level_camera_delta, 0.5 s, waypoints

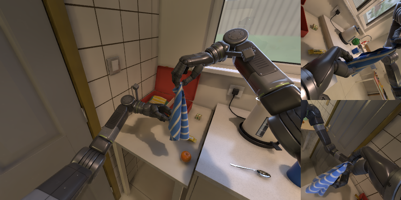R 106 190 413, -42 91 -6, -90 -42 -11, 0, tips 16 44 122, 24 56 125, 5 53 124, -10 43 56, -22 42 51. L 80 346 414, 53 0 -84, -83 -17 -53, 11, tips 16 -32 124, 23 -59 125, 6 -58 125, -10 -40 66, -21 -39 60. Base. Head 14 30. Camera 1437, 0 52 85, 100 1 0

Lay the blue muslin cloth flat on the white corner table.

R499501500t502508496i499494498m500496498r500500500l501499501 L500500500500500500489t499493500i500509500m500510500r500500501l500500500 B500500500
